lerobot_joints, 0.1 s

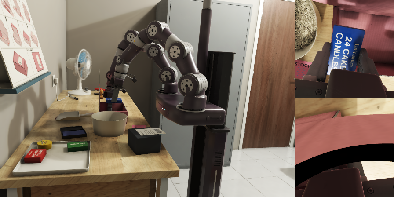R joints 28 33 17 109 7 18 -34, 396 -356 888, 7 0 -100, 0 -100 0, 13. L joints -51 29 14 89 -14 41 58, 381 -152 1001, 21 0 -98, -6 -100 -1, 48. Torso joints 720. Base. Camera 478 1144 1281, -22 -96 -20, -98 21 6
{"right_j1.pos": 27.5, "right_j2.pos": 33.2, "right_j3.pos": 16.8, "right_j4.pos": 108.9, "right_j5.pos": 6.5, "right_j6.pos": 17.7, "right_j7.pos": -33.7, "right_grip.pos": 14, "left_j1.pos": -51.1, "left_j2.pos": 28.9, "left_j3.pos": 14.3, "left_j4.pos": 88.5, "left_j5.pos": -14.1, "left_j6.pos": 41.5, "left_j7.pos": 57.6, "left_grip.pos": 51, "t1.pos": 720.0, "forward.pos": 0.0, "left.pos": 0.0, "turn_left.pos": 0.0}

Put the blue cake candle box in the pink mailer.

{"right_j1.pos": 27.4, "right_j2.pos": 33.5, "right_j3.pos": 16.7, "right_j4.pos": 108.7, "right_j5.pos": 6.2, "right_j6.pos": 18.0, "right_j7.pos": -33.3, "right_grip.pos": 0, "left_j1.pos": -53.3, "left_j2.pos": 36.7, "left_j3.pos": 14.1, "left_j4.pos": 81.3, "left_j5.pos": -14.6, "left_j6.pos": 41.4, "left_j7.pos": 64.3, "left_grip.pos": 48, "t1.pos": 719.8, "forward.pos": -0.1, "left.pos": 0.0, "turn_left.pos": 0.0}
